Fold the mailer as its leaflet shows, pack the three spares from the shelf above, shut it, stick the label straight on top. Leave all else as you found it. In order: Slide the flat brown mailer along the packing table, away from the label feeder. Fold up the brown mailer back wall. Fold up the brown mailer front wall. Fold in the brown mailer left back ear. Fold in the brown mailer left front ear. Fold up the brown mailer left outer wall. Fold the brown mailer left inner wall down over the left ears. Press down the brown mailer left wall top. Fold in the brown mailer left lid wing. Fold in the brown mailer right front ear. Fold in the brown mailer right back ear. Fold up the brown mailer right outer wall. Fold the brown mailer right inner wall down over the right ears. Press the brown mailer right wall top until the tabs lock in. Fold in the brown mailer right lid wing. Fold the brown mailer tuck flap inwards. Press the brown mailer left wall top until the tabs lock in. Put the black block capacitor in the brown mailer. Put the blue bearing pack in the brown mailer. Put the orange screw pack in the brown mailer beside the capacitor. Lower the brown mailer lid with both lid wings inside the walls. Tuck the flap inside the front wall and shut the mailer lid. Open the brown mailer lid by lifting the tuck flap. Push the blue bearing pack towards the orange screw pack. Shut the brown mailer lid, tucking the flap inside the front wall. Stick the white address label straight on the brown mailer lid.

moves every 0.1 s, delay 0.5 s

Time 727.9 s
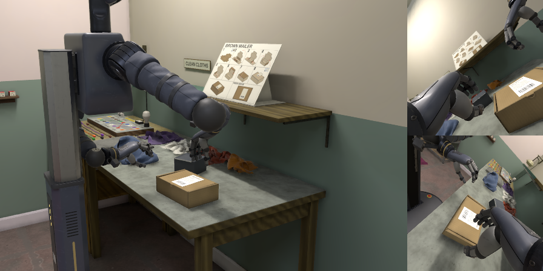C514 R501618623501600499441502581063t515508625i521586625m504586625r488586622l472588609e507556529 L445628655560564548449577461035t515478624i520428625m504428625r488428622l472425609e359598687

done
